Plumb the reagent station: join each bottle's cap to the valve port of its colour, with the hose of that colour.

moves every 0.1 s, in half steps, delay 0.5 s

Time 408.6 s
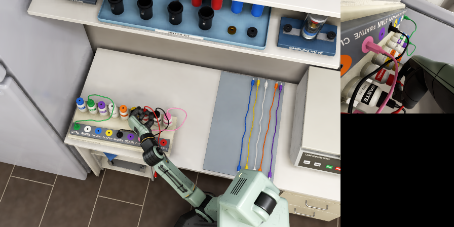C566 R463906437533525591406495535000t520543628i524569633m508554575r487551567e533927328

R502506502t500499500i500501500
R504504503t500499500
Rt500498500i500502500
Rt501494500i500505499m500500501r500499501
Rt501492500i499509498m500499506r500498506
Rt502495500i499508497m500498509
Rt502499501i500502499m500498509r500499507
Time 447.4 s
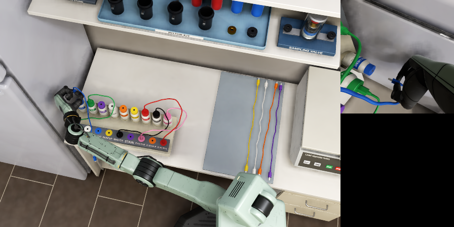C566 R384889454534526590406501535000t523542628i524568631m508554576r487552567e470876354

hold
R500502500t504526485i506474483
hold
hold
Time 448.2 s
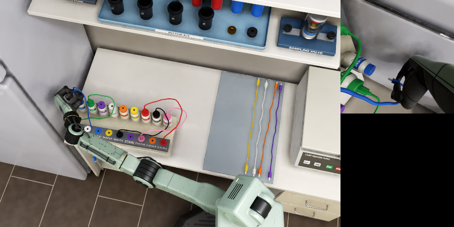C566 R384889455534526590406501535000t523542628i524568632m508554576r487552567e469879354

R501544494
R501542496
R500532498
R500524500
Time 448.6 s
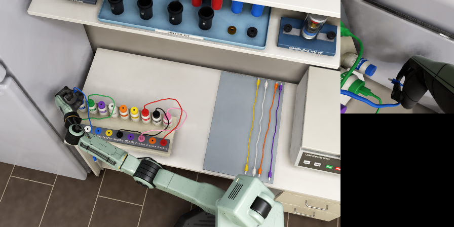C566 R385891454534527590406500535000t523542628i524567632m508554576r487552567e470881354

R500514500
R502508500
R502510500498500500500
R500508500
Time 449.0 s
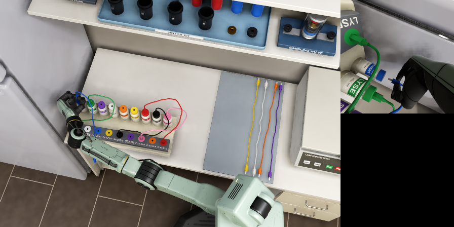C566 R385900453534527590406500535000t523542628i524567632m508554576r487552567e471883353

R500506500
Rt503523486i506476483
Rt503526484i506474480
hold
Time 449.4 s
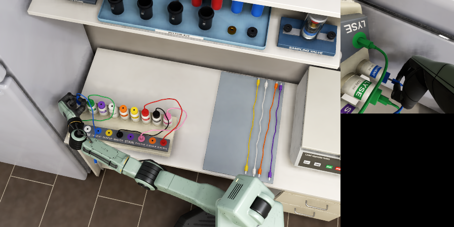C566 R385903453534528590406500535000t523542628i524568632m508554576r487552567e471883353

R502504500
hold
hold
R502508500500500502500
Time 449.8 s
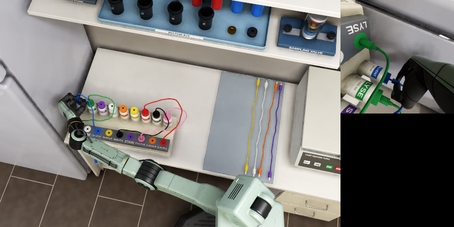C566 R385903453534528590406500535000t523542628i524568632m508554576r487552567e471883353

R502512500
R502518500502500502500
R502522500501500504500
R504522501
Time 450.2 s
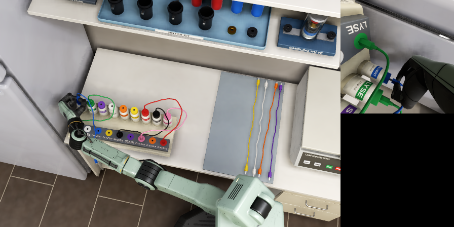C566 R385903453534528590406500535000t523543628i524568632m508554576r487552567e471883353

R504526501500500502500
R504530503499500504500
R506534503499500504500
R506538503500500502500
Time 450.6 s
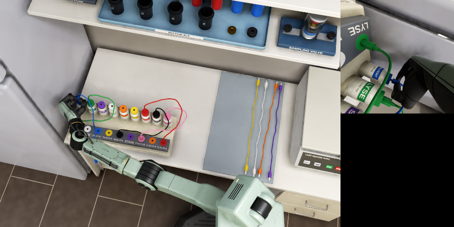C566 R385905453533528590406497535000t522543628i524568632m508554576r487552567e471885353

R506534503500500500500
R506530503
R504526503497500495500
R502518502497500493500
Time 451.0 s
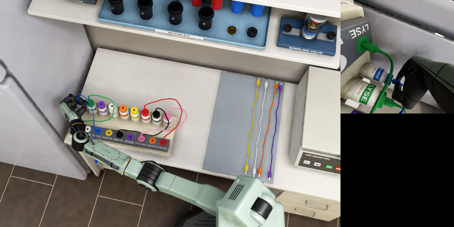C566 R385906453531529590406493535000t521543628i524568632m508554576r487552567e472887353

R502510502498500491500
hold
R502510500
R502510500
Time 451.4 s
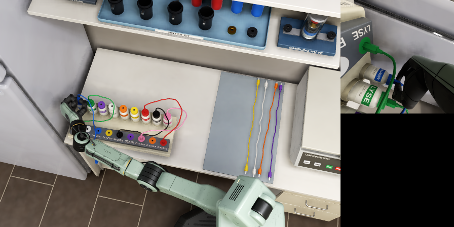C566 R385906453531529591406492534000t520543628i524569632m508554576r487552567e473887353

hold
Rt504520489i504479486
Rt501507497i501492496
R502508500t500499500i499500500
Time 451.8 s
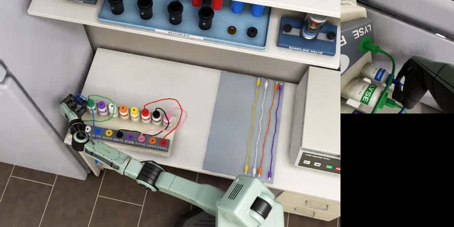C566 R385906453532529590406495534000t521543628i524568632m508554576r487552567e472886353

R502506500i500501500
R502504500t500499500
R500500498t500499500i500501500
R498494491t500496500i500503500
R496490479t501493500i499508498m500499504r500498503
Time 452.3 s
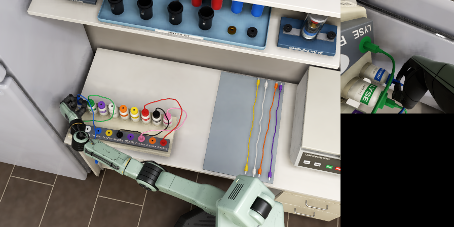C566 R385906453532529590406495534000t520543628i524569632m508554576r487552567e472886353

R494490468m500499507r500497507
R494490468t501497501i499504499m500501508r500497508
R495492475t501500501m500500507r500498508
R497496485i500499500m500500506
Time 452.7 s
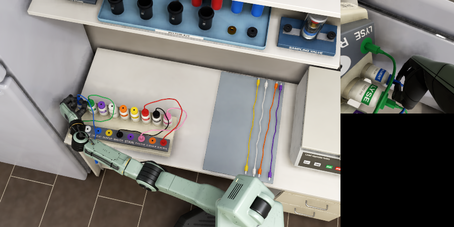C566 R385907452532529590406496534002t520542628i524571633m508554576r487552567e472887352

Rm500499505r500500503
hold
Rr500500501
hold
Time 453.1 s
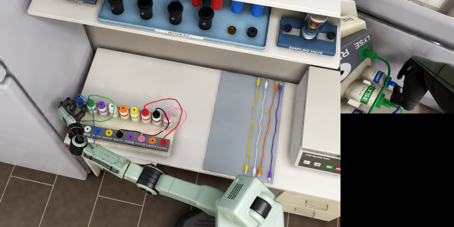C566 R383904446532529590406496534011t521535629i523578631m508553583r487549575e472890349

hold
R500498492t500496500i499503500
R497498483t500492501i499507500
R495496473t500490500i499510499
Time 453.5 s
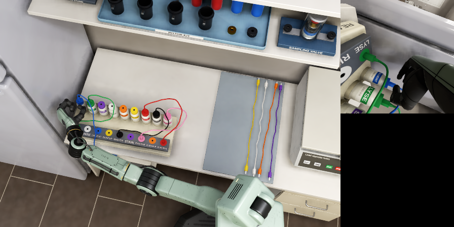C566 R383904445532529590406496534010t522536629i523577631m508552589r487548579e472890348

R491492462t500491499i499509499
R488490438t500494499
R484490415
R480488396
R477484389
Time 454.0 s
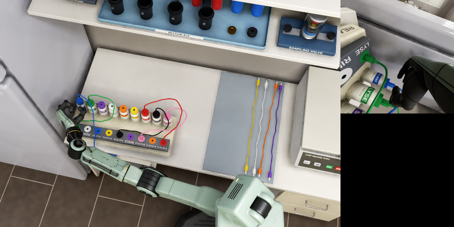C566 R383904442532529590406496534020t522529630i522584631m508552589r487548579e472891347

R482488407500502498500
R487490432
R493494464
R498498489
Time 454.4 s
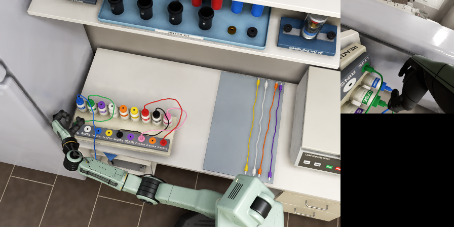C566 R379901424531529590406496534028t522523629i522589630m508552589r487548579e471895337

hold
hold
R507512493496498499500t500501500i500498500
R516528483492498500500t500504500i500495500
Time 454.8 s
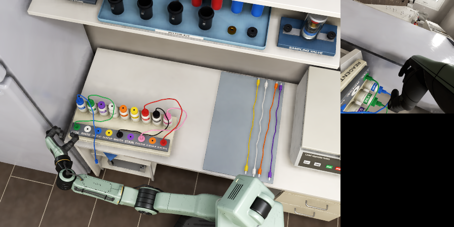C566 R376899409532529590406496535029t522523629i522589630m508552589r487548579e469896329

R526552470487496502500
R534572460484494501500t500505500i500495500
R538584461482492499500i500497500
R535586466480492498500t500503500
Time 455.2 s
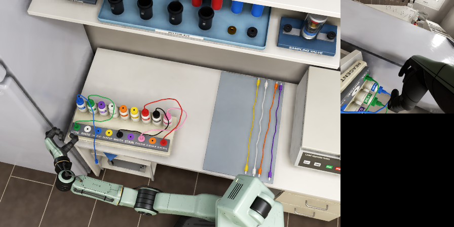C566 R376900408532529590406497534028t522523629i522589630m508552589r487548579e469896329

R529588475480494500500t501504498i501495498m500500499r500500499
R523586484480496500500t500499500i500500501m500500501r500500501
R523584488482494499500t500499500i500499500r500500501
R522584490482494499500t500499501i500502501r500500501
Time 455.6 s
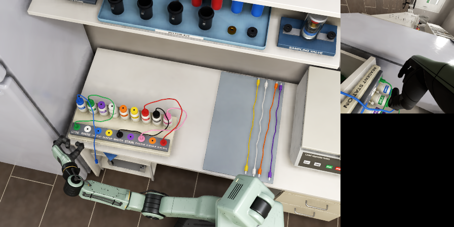C566 R383915400527540588405500530020t522529629i523583630m508552589r487548579e478909326

R520586490482494500500
R518582489482494500500
R520580490484494501500
R518572491485494501500
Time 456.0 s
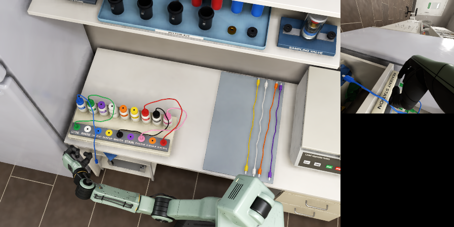C566 R388935396523552582403505525018t522530628i523581630m508552590r487548580e487918326

R513554494488496500500
R509532498492498500500
R504516499
R502506498
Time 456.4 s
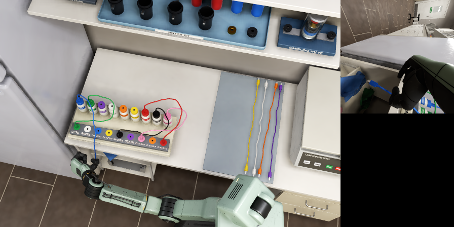C566 R393954393520562576402508519018t522530629i523582630m508552590r487548580e494923326

hold
hold
R502506500510502502500
R504514499522504502500
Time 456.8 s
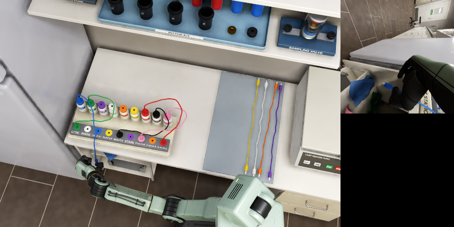C566 R395963392518567572402509517018t522530629i523582630m508552590r487548580e497926326

R507524497532506502500
R504524499536506505500
R505522505528504503500
R506514513516502501500
R506506520
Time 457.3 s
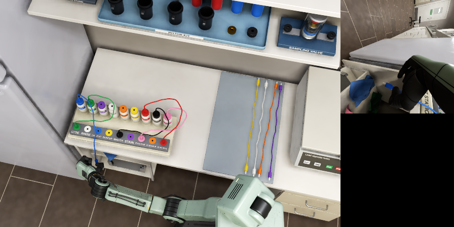C566 R395964392519564575402507518018t522530629i523582630m508552590r487548580e498927325

R506504522502500500500
R505504517
R504504513
hold
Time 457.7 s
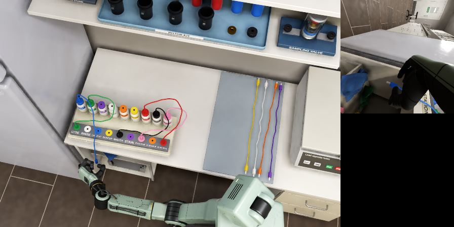C566 R396967393521546586403500523018t522530629i523582630m508552590r487548580e498927322

hold
hold
Rt500503500i500497500
Rt500505500i500495500
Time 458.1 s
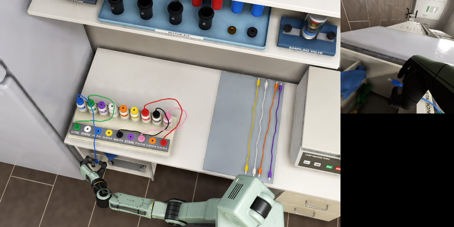C566 R397968397521545587403500523018t522530629i523582630m508552590r487548580e499927324

hold
Ri501495500
Rt500502500i501495500
Ri501495500
Rt500502500i500495500
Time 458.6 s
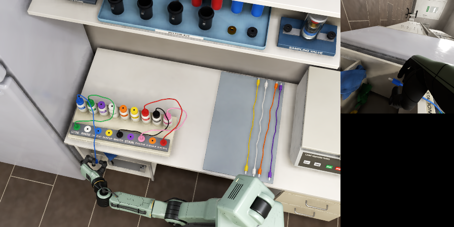C566 R397969398521545587403500523016t522532629i523580630m508552590r487548580e499927324

Rt500503500i500495500
Rt499504500i500495500
Rt500501499i500498499
Rt501511494i502489493m500500497r500500497
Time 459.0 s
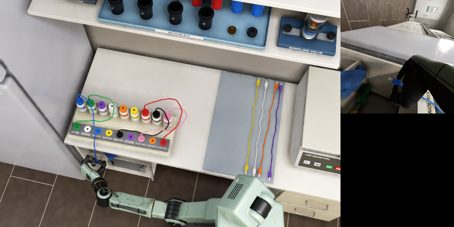C566 R397969398521545587403500523008t523536629i524574630m508552590r487548580e499927324

Rt503521489i504481487m500499496r500500496
Rt503525486i505478485
Rm500500496r500500496
Rt504525487i504477486m500500496
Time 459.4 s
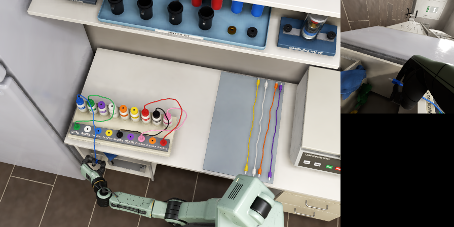C566 R397969398521545587403500523004t522538629i524569631m508552590r487548580e499927324

Ri505477485m500500496r500500497
Rm500500496r500501497
Rt505524486m500500496r500501497
hold
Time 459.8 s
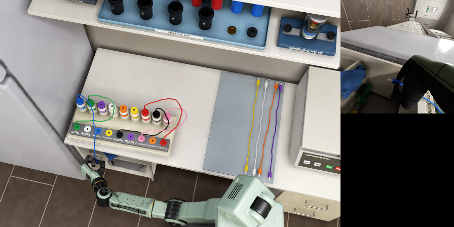C566 R397969398521545587403500523000t522541627i525567629m508552586r487548576e499927324

Rm500500497r500501497
R500494498
R499482494m500501498r500501498
R498472491m500502498r500501498
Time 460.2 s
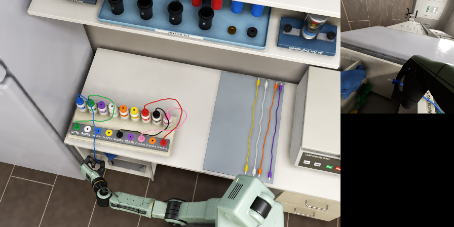C566 R397969398521545587403500523000t521541628i525567630m508552581r487549572e499927324

R498466489
R498472489
R499486494
hold
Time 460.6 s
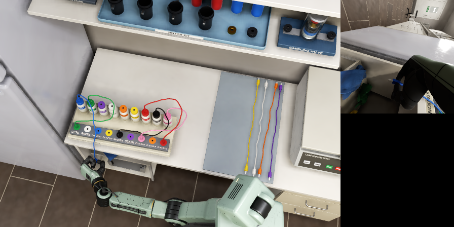C566 R397968398521545587403500523000t522541628i525567630m508552577r487550569e499928323

hold
R500486500502500500500
R500468498504500501500
R499442496506500503500
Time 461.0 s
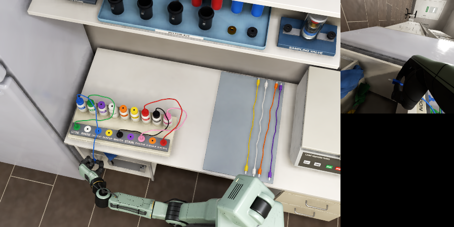C566 R397962395520545587403500523000t522541628i525567630m508554576r487551567e499928322

R501420496507500504500
R503404496509500504500
R504396499512500502500
R507396507514500503500
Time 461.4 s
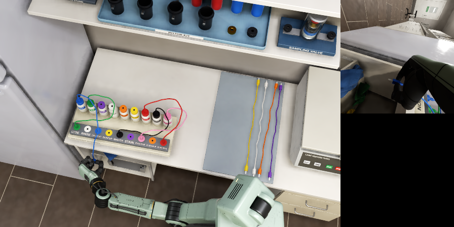C566 R397959395520544587403499523000t522541628i525567630m508554576r487551567e499928322

R509396518513500505500
R511398527511500504500
R512400533512500502500
R513408535512500502500
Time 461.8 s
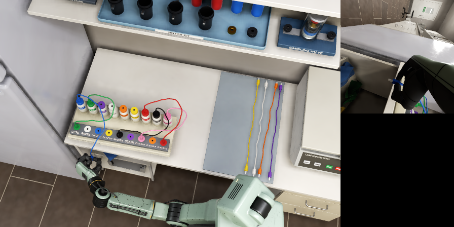C566 R397941395519540590403495522000t522541628i525567630m508554576r487551567e500928321

R513420537511500504500
R512446541507500504500
R510472541506498501500
R510492533
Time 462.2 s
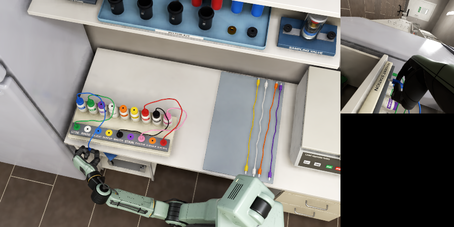C566 R399918399517532593403490521000t522541628i525567630m508554576r487551567e498927324

R506502520
R502504511
hold
R500500500
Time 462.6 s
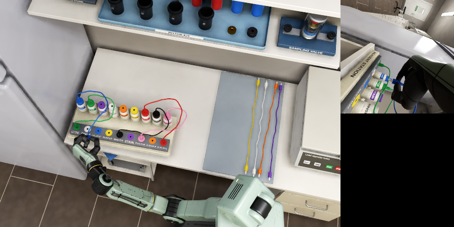C566 R402903408516526595403487520000t522541628i525567630m508554576r487551567e497925328

hold
hold
hold
R500512500
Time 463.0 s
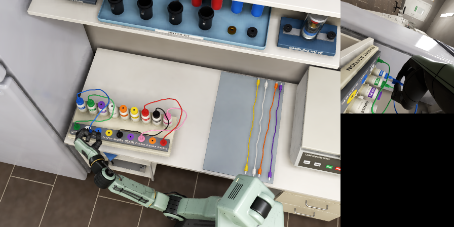C566 R403903412516525596403487519000t522541628i525567630m508554576r487551567e497926329

R500526500t506524486r500501500
R502544500498502498500
R502554502
R502556509t505523488i505478485
R505552515t504519490i504481488m500501499r500501499
R507536526t503515493i503485491m500501497r499501498
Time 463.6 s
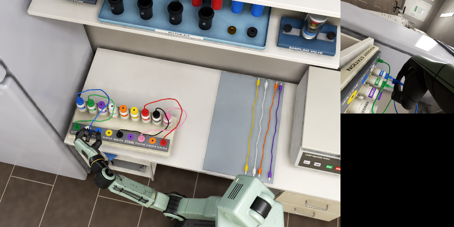C566 R403905412516525596403487519000t522541628i525567630m508554576r487551567e498926328

R506520534t503511495i502489493m500501498
R507508536i502489494r499500500
R508504532m500499501r500500501
R506500524
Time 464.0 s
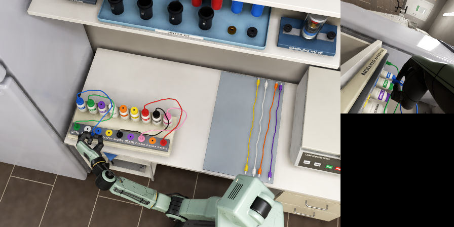C566 R403916413517526595403488520000t523541628i525567630m508554576r487552567e501928328

R504498513
R501500504t501511495i501488493m500500501r500499501
hold
Rt501512494i502487492m500500501
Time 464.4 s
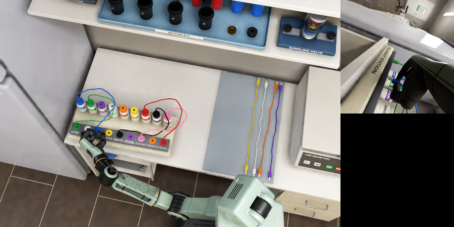C566 R405920420517526595403488520002t524540628i525567630m508555573r486552566e502928331

Rt501513494
Rt501515493i503485491
Ri501484490
Rt501516493i502483490
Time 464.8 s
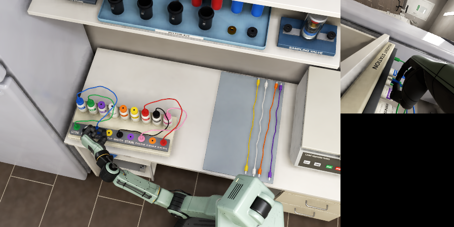C566 R405921423517526595403488520001t525541628i525567631m508554575r486552567e502928332

hold
Rt501517492i503483489
Rt502518491
Ri504482488
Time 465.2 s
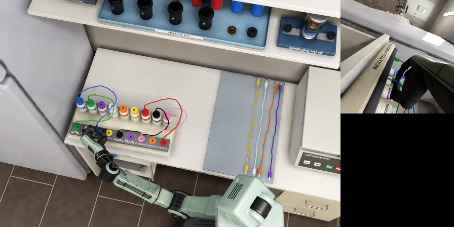C566 R405921423517526595403488520001t525541628i525567631m508554575r486552567e502928332

R500498500501500494500
R498498500505500485500t501519490i504481487
R498502500508500481500
R498506498507500483500t502520489
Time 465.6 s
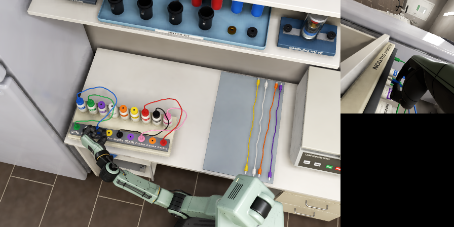C566 R405921423517526595403488520000t525541629i525567631m508554575r486552567e502928332

R498508498504500489500t502521489i504480486
R500508500i504479485
R500508500
R500510500500500500500t502523487i505477483
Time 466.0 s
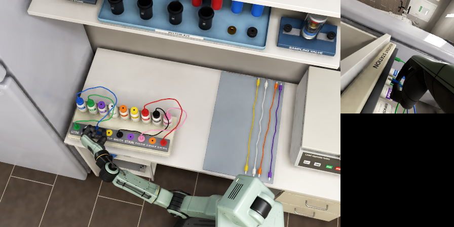C566 R405920423518522596402495520000t525541629i525567631m508554575r486552567e501927332

R500512500t503525485i506475481
Rt503526485
hold
hold
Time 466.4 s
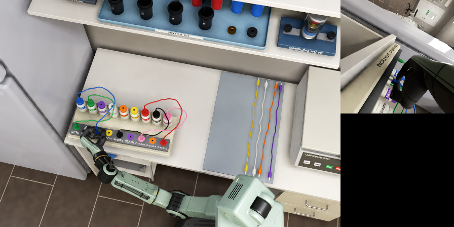C566 R405921422520518596402501520000t525541629i525567631m508554575r486552567e501927332

hold
R502506502
R502504502
R502498502
